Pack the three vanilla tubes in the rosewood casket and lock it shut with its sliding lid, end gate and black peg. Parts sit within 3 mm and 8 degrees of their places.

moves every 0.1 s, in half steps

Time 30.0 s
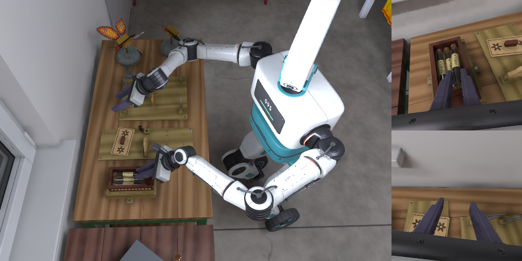C557 R422781467430571510514500599057e498761525 L447807399429571507510500600018e551749346

hold
hold
L500498500
R500506496 L500484500
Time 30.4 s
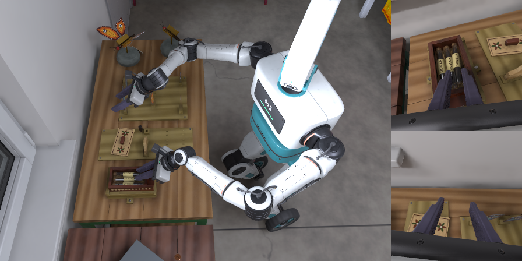C557 R422781467430571510514500599057e498761525 L447808399430571507510500600023e551749346

R501512490 L502466498500500502537
R501524482 L505448486502500502500
R502536474 L509434479504504504500
R502544466e497506484 L522446437500506504500
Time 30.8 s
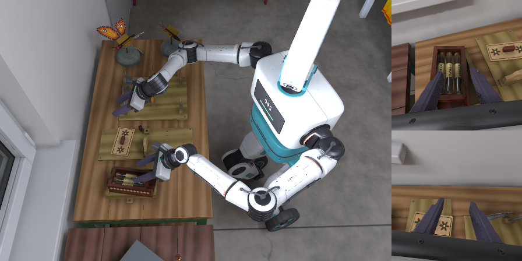C557 R423786464430571510514500599057e498763522 L448798396428569507510500599060e554745343

R501552458e495504478 L528466414501508508500
R501556456e496510472 L530476402501508508500
R501556458e498520468 L530478402501508508500
R500552462 L530476402501508508500
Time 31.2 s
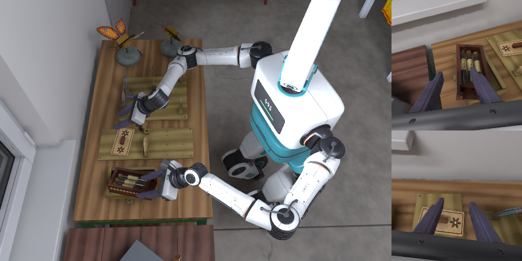C557 R423798455430571510514500599057e497765516 L455792376425565512516500599060e569744328

R500548464 L530478404501508508500e575498453
R502538470 L528480414501506508500e569498462
R501530478e499504484 L523484427501506508500
R501520486e497492492 L515488449
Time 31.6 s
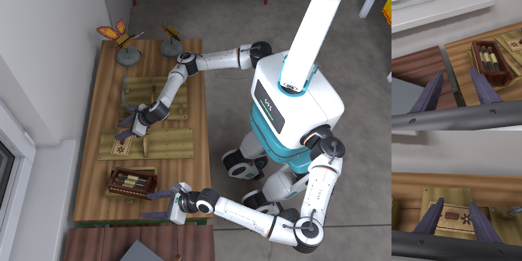C557 R423807448430571510514500599057e497769511 L461787357422560517521499598060e584744320

R501510490e496490494 L508492466500502502500
L505496486
hold
L500500500
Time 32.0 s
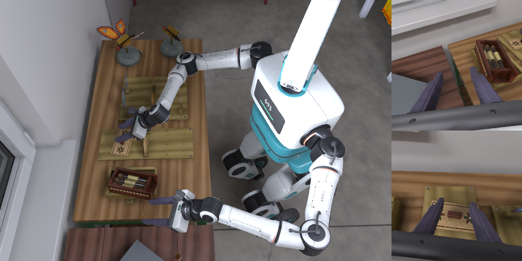C557 R423808447430571510514500599057e497767510 L462786353421559518522500598060e587744319

hold
L498500502500500500540
L491502513498500500540
L482506531496500500540
L468508558492500499540
